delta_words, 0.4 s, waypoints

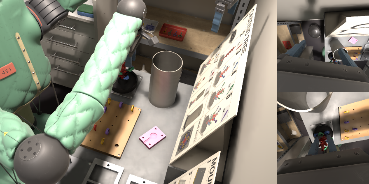R 7 756 790, 1 100 2, -34 2 -94, 28. L 295 578 808, 0 100 0, -58 0 -81, 110. Camera 899, 3 76 65, 100 -5 0

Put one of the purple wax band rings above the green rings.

R left 38 down 4 near 65 tipnear 7 tipright 17 L left 1 up 1 tipaway 0
